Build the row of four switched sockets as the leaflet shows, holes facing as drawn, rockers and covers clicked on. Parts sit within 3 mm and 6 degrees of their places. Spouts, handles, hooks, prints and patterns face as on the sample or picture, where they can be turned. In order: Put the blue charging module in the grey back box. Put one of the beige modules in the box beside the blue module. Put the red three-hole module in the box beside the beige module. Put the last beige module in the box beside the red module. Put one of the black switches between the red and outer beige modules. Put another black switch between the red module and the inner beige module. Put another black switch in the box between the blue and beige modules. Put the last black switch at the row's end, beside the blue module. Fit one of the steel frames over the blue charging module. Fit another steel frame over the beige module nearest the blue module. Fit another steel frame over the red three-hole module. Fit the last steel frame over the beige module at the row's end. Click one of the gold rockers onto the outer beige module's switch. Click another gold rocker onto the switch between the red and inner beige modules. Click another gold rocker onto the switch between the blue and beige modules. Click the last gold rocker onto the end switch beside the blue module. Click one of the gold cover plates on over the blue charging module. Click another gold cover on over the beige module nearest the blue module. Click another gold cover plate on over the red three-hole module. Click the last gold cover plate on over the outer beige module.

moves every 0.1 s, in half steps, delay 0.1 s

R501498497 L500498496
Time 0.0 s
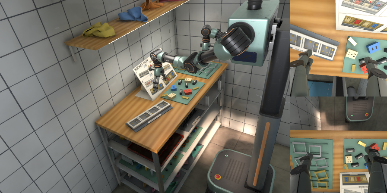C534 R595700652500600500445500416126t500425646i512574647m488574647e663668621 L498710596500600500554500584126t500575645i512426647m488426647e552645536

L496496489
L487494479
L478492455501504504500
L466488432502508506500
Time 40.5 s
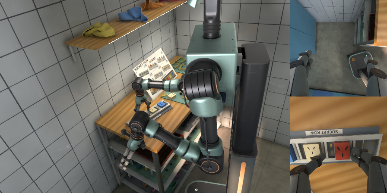C534 R464734552500600500422500437064t500459645i512540646m488540646e539673528 L458698422472596508560511579126t500575645i512426647m488426647e542678393

R578480577
R582492581500498500500
R582498581
R581500578
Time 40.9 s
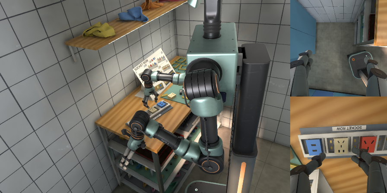C534 R480731568500600500423500436064t500459645i512540646m488540646e554674541 L458698422472596508560511579126t500575645i512426647m488426647e542678392

R581498579
R579498580
R579500580500498500500
R581502578
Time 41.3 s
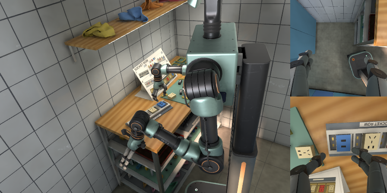C534 R497731586500600500423500436065t500458645i512540646m488540646e570668557 L458698422472596508560511579126t500575645i512426647m488426647e542678392

R580504576
R573512570
R561522560
R542528541
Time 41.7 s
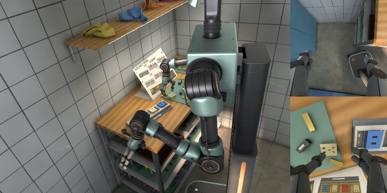C534 R513733601500600500423500436065t500458645i512540646m488540646e583657570 L459698422472595508560511579126t500575645i512426647m488426647e541678392

R523526519
R509520505
R504512500
hold
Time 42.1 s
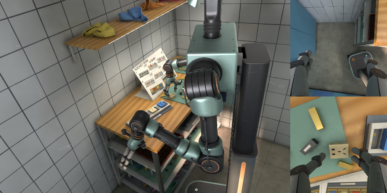C534 R517739606500600500423500436065t500458645i512540646m488540646e585655571 L458698422472596508560511579126t500575645i512426647m488426647e541678393

hold
hold
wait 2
R499498496
R499496496
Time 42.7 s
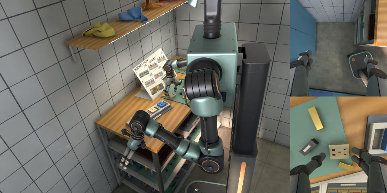C534 R518739606500600500423500436065t500458645i512540646m488540646e585656571 L458698422472596508560511579126t500575645i512426647m488426647e541678393

hold
hold
hold
R503510497
R502520495
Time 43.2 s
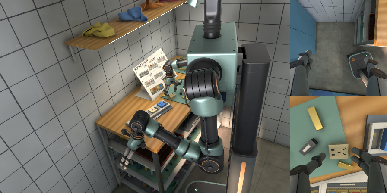C534 R517739606500600500423500436065t500458645i512540646m488540646e585656571 L458698422472596508560511579126t500575645i512426647m488426647e541678393

R501524493
R500522496
R501514497
R502502499500500500500
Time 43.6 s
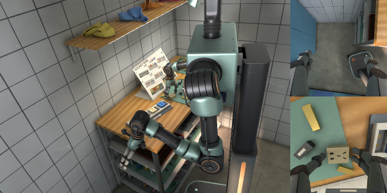C534 R517744605500600500423500436065t500458645i512540646m488540646e583659568 L458698422472596508560511579126t500575645i512426647m488426647e541678393

hold
hold
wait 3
R500498500
hold
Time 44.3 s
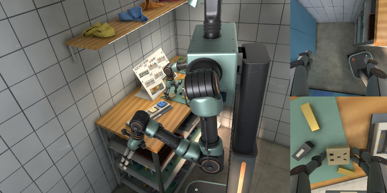C534 R517744605500600500423500436065t500458645i512540646m488540646e582659568 L458698422472596508560511579126t500575645i512426647m488426647e541678393

hold
hold
Rt500509500i500492500m500492500
Rt500512500i500488500m500488500
Rt500505500i500497500m500497500
